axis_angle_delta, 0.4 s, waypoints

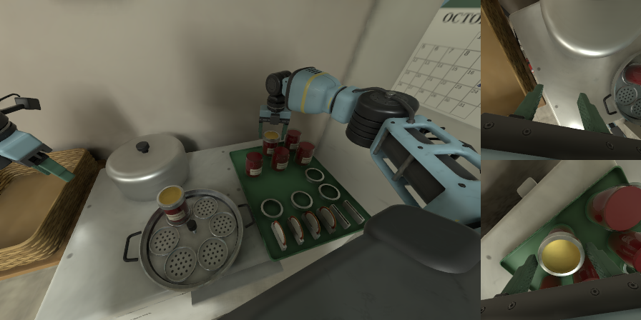R 652 -390 102, 1 0 -100, -54 -84 -1, 81. L 606 255 205, 13 -11 -99, -67 -74 -1, 58. Base. Camera 177 -34 496, 67 -30 -68, -41 -91 0

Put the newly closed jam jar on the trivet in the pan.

right position: 0.0 0.0 -0.1; rotation: 0.02 0.01 1.00 3.4; gripper: 6.0
left position: 0.0 0.0 0.0
base: 0.0 0.0 0.0
